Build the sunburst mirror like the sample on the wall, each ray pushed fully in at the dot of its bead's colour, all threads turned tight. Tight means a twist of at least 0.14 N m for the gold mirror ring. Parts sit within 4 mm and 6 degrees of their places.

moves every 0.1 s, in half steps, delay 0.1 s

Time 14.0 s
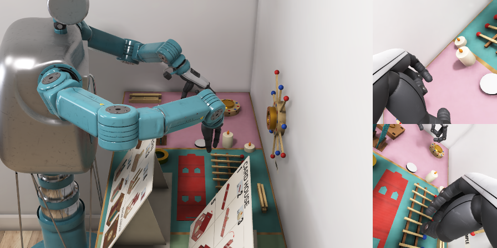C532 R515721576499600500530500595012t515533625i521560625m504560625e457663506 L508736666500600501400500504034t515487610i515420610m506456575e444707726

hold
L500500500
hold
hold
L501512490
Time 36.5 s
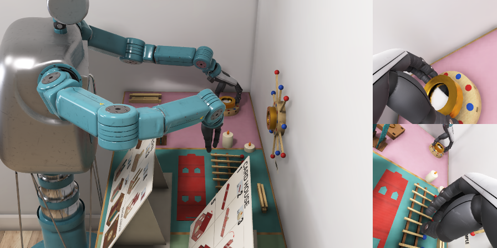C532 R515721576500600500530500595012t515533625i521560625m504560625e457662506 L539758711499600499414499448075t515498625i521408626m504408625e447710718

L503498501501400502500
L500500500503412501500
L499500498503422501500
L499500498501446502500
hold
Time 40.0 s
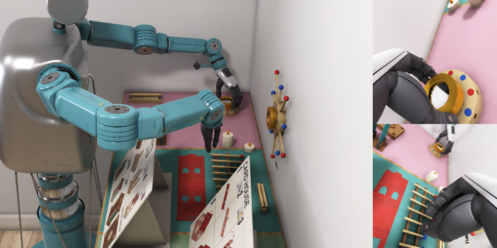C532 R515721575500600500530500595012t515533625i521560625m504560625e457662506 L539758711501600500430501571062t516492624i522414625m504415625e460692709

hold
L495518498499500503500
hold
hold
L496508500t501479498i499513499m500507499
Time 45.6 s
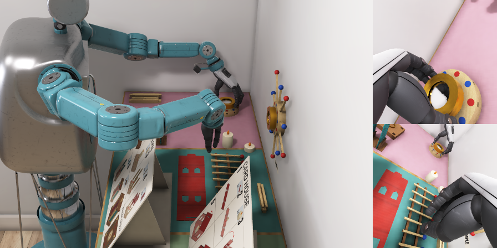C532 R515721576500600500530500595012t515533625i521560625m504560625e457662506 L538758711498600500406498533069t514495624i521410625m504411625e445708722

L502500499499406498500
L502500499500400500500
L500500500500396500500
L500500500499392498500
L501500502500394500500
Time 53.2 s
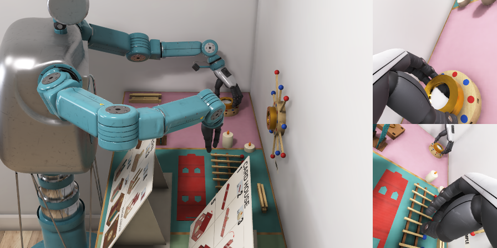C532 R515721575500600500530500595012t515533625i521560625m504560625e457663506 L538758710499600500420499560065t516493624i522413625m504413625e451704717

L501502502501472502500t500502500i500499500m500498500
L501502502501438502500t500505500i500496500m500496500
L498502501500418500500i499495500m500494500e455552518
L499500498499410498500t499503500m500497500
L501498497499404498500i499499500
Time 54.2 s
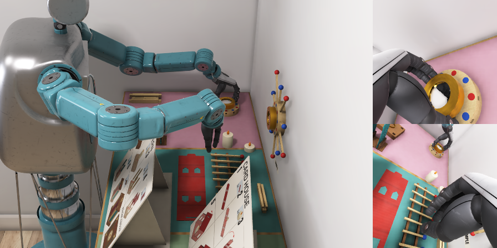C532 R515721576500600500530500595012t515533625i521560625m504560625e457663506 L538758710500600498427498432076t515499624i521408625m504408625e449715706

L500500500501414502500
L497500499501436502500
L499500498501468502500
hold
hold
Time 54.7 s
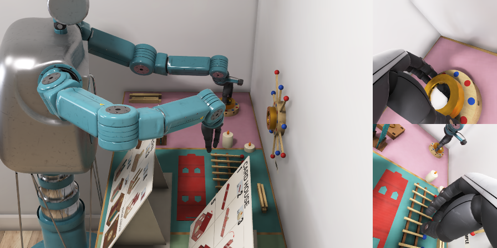C532 R515721575500600500530500595012t515533625i521560625m504560625e457662506 L538758711500600499474499403076t515499624i521408625m504408625e458705694

hold
L499498498t500495500i500506500m500505500
L500494496502500499500
L500494496i500506500m500505500
Lt500496500i500501500m500505500
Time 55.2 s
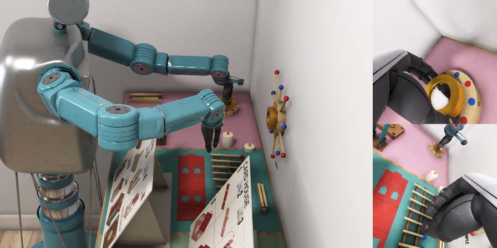C532 R515721576500600500530500595012t515533625i521560625m504560625e457663506 L538757710500600500474500403068t515495624i521412625m504412625e458706694

L500502500501524502500t500496500m500505500
L500506500500564500500t500499500i500501500m501500500
L499510503500594500500t500490500i500508500m500502500
L498512501500606500500t500479499i500514500m500506500
L500510500500608500500t501472497i499519499m500509499
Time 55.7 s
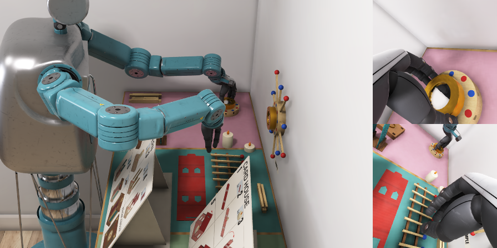C532 R515721576500600500530500595012t515533625i521560625m504560625e457663506 L538758710500600500431500427064t516493624i521414625m504414625e448717707

L498512501498608501500
L498512501498608501500t502472496i499520498m500510498
L498512501498606501500t502473496
L498512501499606503500
L498512501501606502500
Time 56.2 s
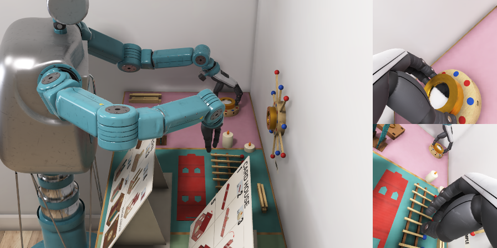C532 R515721575500600500530500595012t515533625i521560625m504560625e457663506 L538759710500600500401500517062t515491624i521414625m503415625e445712719

L498510501500584500500
L497510499497542499500
L497510499498512501500
hold
hold
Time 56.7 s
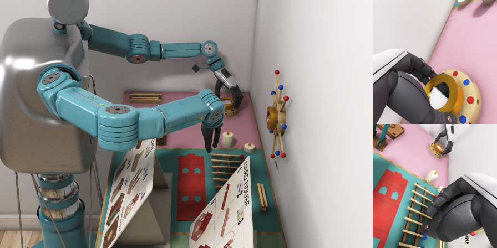C532 R515721575500600500530500595012t515533625i521560625m504560625e457663506 L539759710501600500420501560062t515492624i521414625m503416625e451705716

L498498501t500486500i500510500m501505500
L496496500500500504500t500499500i500500501m500500501
Lt500501500i500499500m500499500
L500498500501494502500t500501500i500499500m500499500
L500500500501464502500t500502500i500498500m500498500
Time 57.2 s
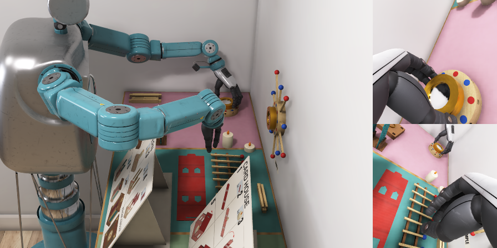C532 R515721576500600500530500595012t515533625i521560625m504560625e457663506 L538758710499600500420499560065t515494624i521412626m503414626e451705717

L500500500500432500500t500502500i500498500m500497500e456552519
L498500501500412500500t501505500i500495500m500495500
L500498500500402500500t500504500
L501500497499398498500t500502500i500498500
L502500499499394498500
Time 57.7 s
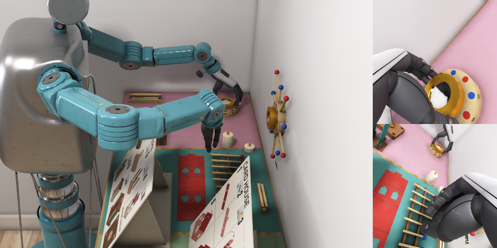C532 R515721576500600500530500595012t515533625i521560625m504560625e457663506 L538758710498600500400498495075t515499624i521407626m503409626e443716717

L500500500500392500500
L500500500500392500500
L500500500500398500500
L500500500501408502500
L500500500501420502500
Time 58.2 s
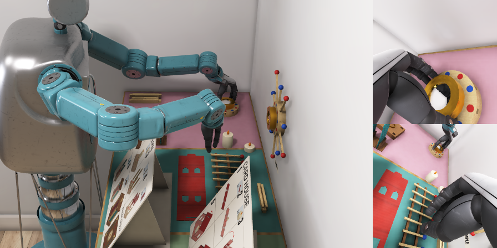C532 R515721575500600500530500595012t515533625i521560625m504560625e457663506 L538758710500600498446498416075t515499624i521408626m503409626e453713700

L499500498503448501500
hold
L499500498501496502500
L500500500
hold
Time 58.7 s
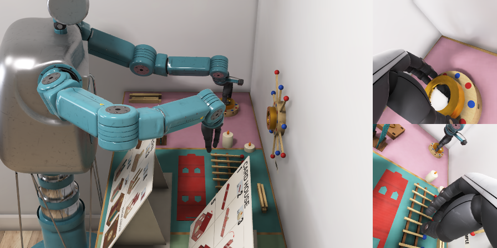C532 R515721576500600500530500595012t515533625i521560625m504560625e457663506 L538758710500600499475499403075t515499624i521408626m503409626e458706693

Lt500498500i500501500m501502500
L499498498t500495500i500504500m501505500
L498496496
L498498496503502501500t500495500i500504500m500505500
L500500500503506501500t500495500i500504500m500505500
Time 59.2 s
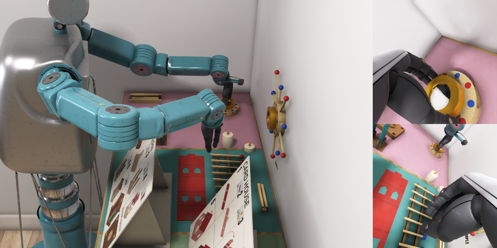C532 R515721576500600500530500595012t515533625i521560625m504560625e457663506 L538757710500600499474499403067t515494624i521411626m504413626e458706693

L500502500500538500500i500499500m500500499
L500504500498578501500t500492500i500504500m500502499
L498508501500602500500t500482499i500511500m500506499
L498510501500608500500t501473497i500518499m500510499
L498512501500608500500i500516499
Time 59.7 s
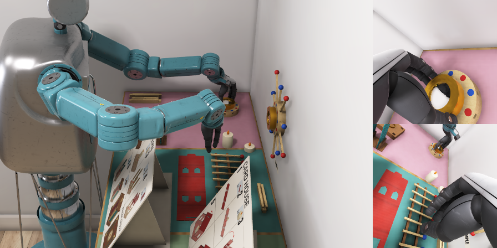C532 R515721576500600500530500595012t515533625i521560625m504560625e457663506 L538758709500600500426500433063t516491624i521413626m504414625e446718708

L498512501498606501500t501473496i499518499m500511499
L498512501498606501500
L498512501498608501500
L498512501498608501500t500473496
L500512500498602501500
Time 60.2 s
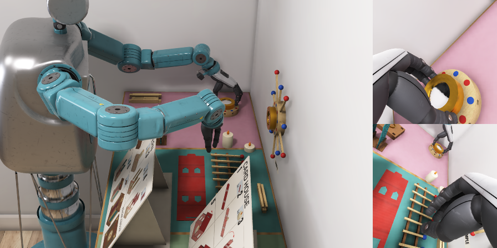C532 R515721575500600500530500595012t515533625i521560625m504560625e457663506 L538758710500600501403500524061t518490624i520413626m503415625e445712719

L499510498500568500500t496474496m502510499
L498510496500530500500
Lt494473496
hold
hold
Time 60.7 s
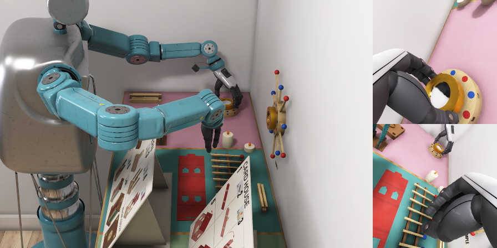C532 R515721575500600500530500595012t515533625i521560625m504560625e457663506 L538758709501600501420500560061t518491624i520413626m503415625e450706716

L498514501
L496518502t494474496i501518499
L496518502499508503500
L496518502499516503500t493473496
L498518501499520503500
L496518500501520502500
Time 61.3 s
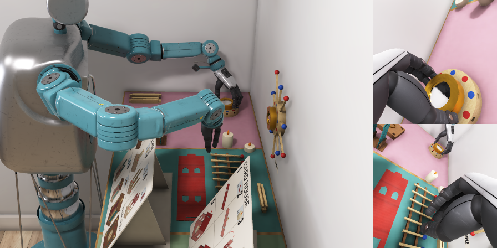C532 R515721575500600500530500595012t515533625i521560625m504560625e457663506 L538758710501600500424500565061t518491624i521413626m504415625e454702714

L495518498501516502500
hold
Lt493473496m502510499
hold
L495516498
L496508500499502503500
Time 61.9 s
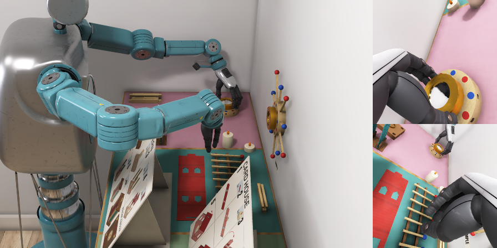C532 R515721575500600500530500595012t515533625i521560625m504560625e457663506 L539758710501600500429501570061t516491624i521413626m504415625e456699712

L496500500
L494484497
L491470487500506500500
L483464464500512500500t504473496i499516498m500512498
L471472438498518501500
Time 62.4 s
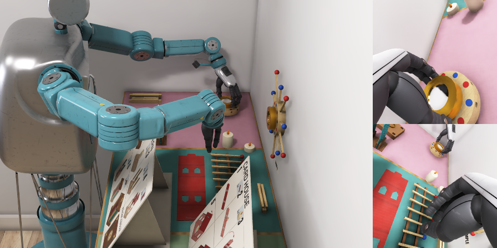C532 R515721576499600500530500595012t515533625i521560625m504560625e457663506 L537754708501600500431500572061t507491624i522415626m505414626e452703716

L463484420498522501500t507473496i498516498
L458494411501524502500
L460498410501524502500t507472496
L463498415498524501500
L468498424498522501500
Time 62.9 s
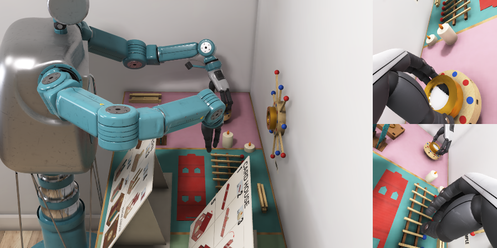C532 R515721575499600500530500595012t515533625i521560625m504560625e457663506 L527752686500600501447499585062t512491624i522414625m505415625e447713715

L471500434498518501500
L476500447498514501500
L480500454498512501500
L485498465500510500500
L489498476500508500500
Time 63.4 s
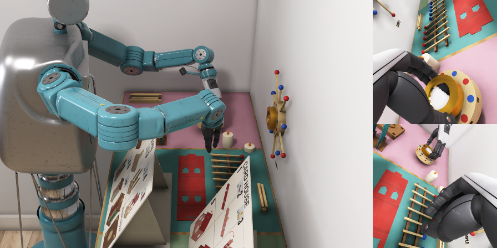C532 R515721576499600500530500595012t515533625i521560625m504560625e457663506 L520752671499600500460500591061t514491624i522414625m505415625e446716711

L493498488t504472496m500510499
hold
hold
hold
hold
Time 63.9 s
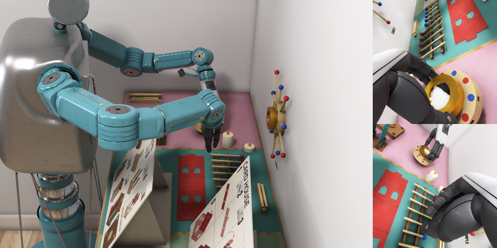C532 R515721576500600500530500595012t515533625i521560625m504560625e457663506 L519752669499600500462500592061t515491624i521414625m504415626e446717711

hold
Le501510481
Le500520466
L499500498e500520463
Le501516468
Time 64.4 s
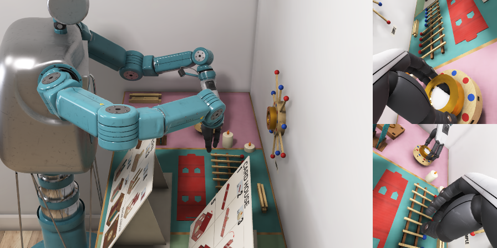C532 R515721575500600500530500595012t515533625i521560625m504560625e457662506 L519751669499600500462500592061t515491624i521414625m504415626e446720706

hold
hold
hold
L500500500
B500501502
B501502504
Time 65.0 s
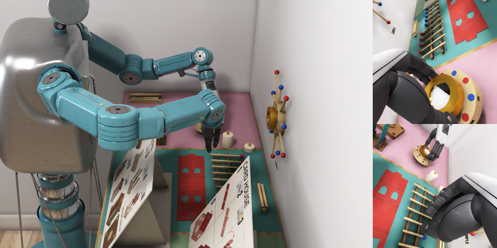C532 R515721576500600500530500595012t515533625i521560625m504560625e457663507 L519752669499600500462500592061t515491624i521414625m504415626e445721704

B501504506
B502506509
B502507511
B502508512
B502509514
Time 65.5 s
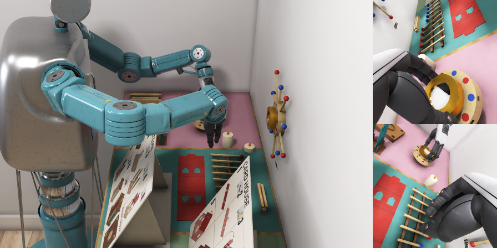C532 R517721584499600500526500596012t515533625i521560625m504560625e462663513 L517752677499600500458500591061t515491624i521414625m504415626e443721709

B503509515
B503509515
B503509515
B502509515
B502509514
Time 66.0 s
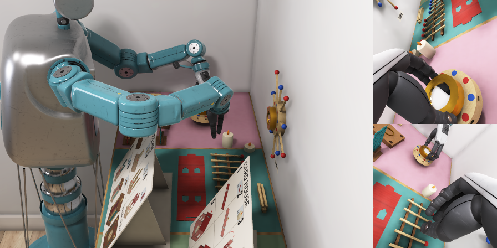C532 R520721597499600500521500598012t515533625i521560625m504560625e469663523 L514752690499600500453500588061t515491624i521414625m504415626e438721718

B502508512
B502507511
B502505509
B501504506
B501502504
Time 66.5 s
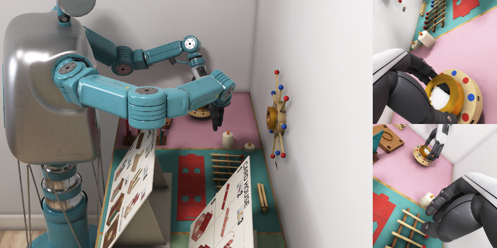C532 R521721606499600500517500599012t515533625i521560625m504560625e473662530 L512752699499600500450500586061t515491624i521414625m504415626e435721724

hold
B500501502
B500502503
hold
hold
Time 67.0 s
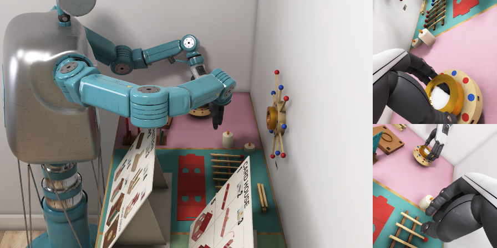C532 R521721608500600500516500599012t515533625i521560625m504560625e474663531 L511752701499600500449500586061t515491624i521414625m504415626e434721725

hold
hold
hold
R503512489500498500500 L501504502500502500500
R509526475500496500500 L502508504e500494509
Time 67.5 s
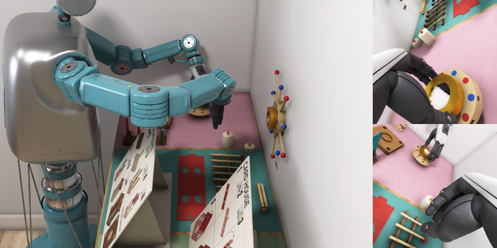C532 R521722607500600500515500599012t515533625i521560625m504560625e474663531 L511752701499600500449500586061t515491624i521414625m504415626e434721725

R513544461498492501500 L502514504500504500500e500492512
R517554452497490499500 L503516505500504500500e501494511
R521564443497488499500 L502516504500504500500e500498504
R522570436497488499500 L502514504
R521568438497488499500 L501512502
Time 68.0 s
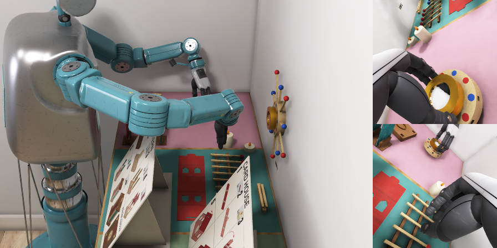C532 R526737594500600498506502600012t515533625i521560625m504560625e473669530 L512756702499600500452500588061t515491624i521414625m504415626e434720727

R519562444497490499500 L500510500
R515558456497492499500 L500506500
R511554466498494501500 L500506500
R507548480500496500500
R503544489e511510512
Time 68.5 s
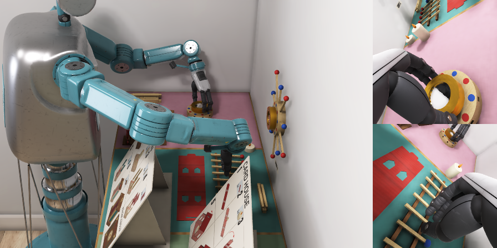C532 R530752583500600497499503600012t515533625i521560625m504560625e475676532 L512758702499600500452500588062t516491624i521414625m504415625e434720726

R503536496499498498500e511508512
R502524499
R500514500
hold
hold
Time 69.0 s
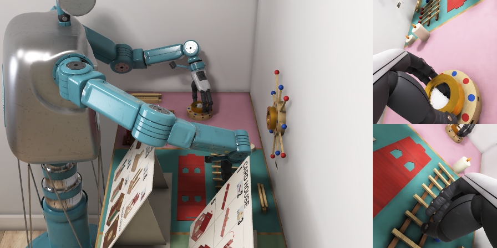C532 R530758582500600497498503600012t515533625i521560625m504560625e476678533 L512758702499600500452500588062t516491624i521414625m504415625e434720726

hold
R499514498 L497504499t501486499i499508500m501505500
R497530495499500503500 Lt500501500i500501500m500501500
R497532495 L497504499i500499500m500499500
R499524498500500500500 Lt500501500i500498500m500498500
R498512501 Lt500501500i500498500m500498500
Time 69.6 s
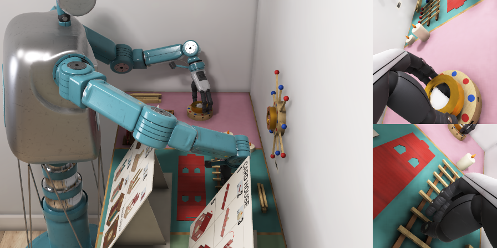C532 R529763582499600496498504600012t515533625i521560625m504560625e477681535 L512758702500600500452500588065t515494624i521413625m504414626e434720726

R500504500 L498502501500502500500t500502500i500497500m500497500
L498502501500514496500t500506500i500495500m500494500
L498500501501528493500t500505500
L500498500500534491500t500503500i500499500m500497500
L499498498500534491500
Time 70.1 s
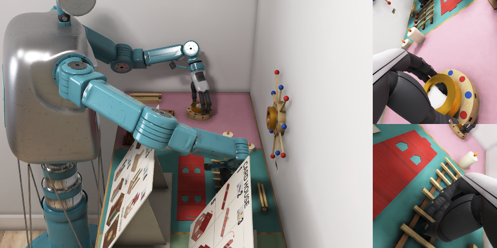C532 R529764582500600497498503600012t515533625i521560625m504560625e477681535 L511759702503600500464501593076t515499624i521407625m504407626e435719726

L497500499500532491500t500499500m500501500
L500500500500532491500
L500500500500534491500
L500500500500534491500
L498500501500534491500
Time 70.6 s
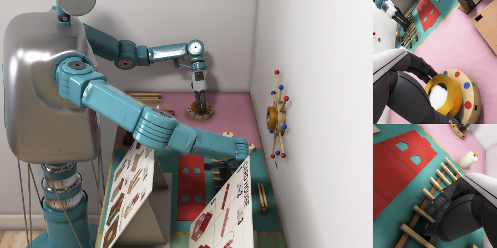C532 R529764582500600496498503600012t515533625i521560625m504560625e477681535 L511759702511599497495503600075t515498624i521408625m504408626e439714725

L499500503501532490500
L498500501500532491500
L498500501500534491500
Rm500500501 L498500501500534491500
L498500501501532490500
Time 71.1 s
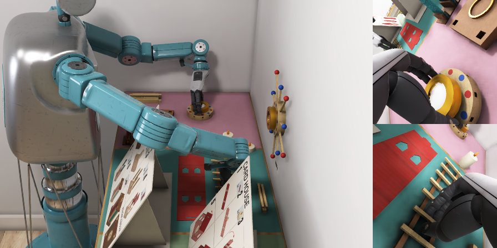C532 R529764582500600496498504600012t515533625i521560625m504560625e477681535 L511759702518598493526503597075t515498624i521408625m504408626e444709724

L500500500501532490500
L500500500500532491500
Rm500501500 L501500502500520496500
hold
hold
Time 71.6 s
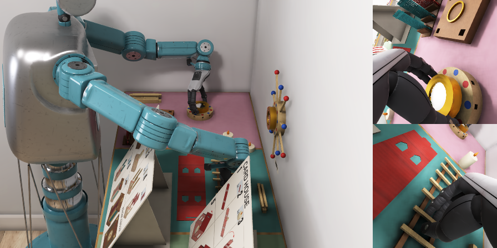C532 R529764582500600497498503600012t515533625i521560625m504560626e477681535 L511759702523597488548500588075t515498624i521408625m504408626e447704721

hold
R500500504t500506500i500496501m500495500 L502500499t500495500i500505500m500505500
Rm500494500
R500500504t500506500i500494500m500494500 Lt500495500i500505500m500505500
Rt500506499i500493499m500494499 Lt500495500i500505500m500505500
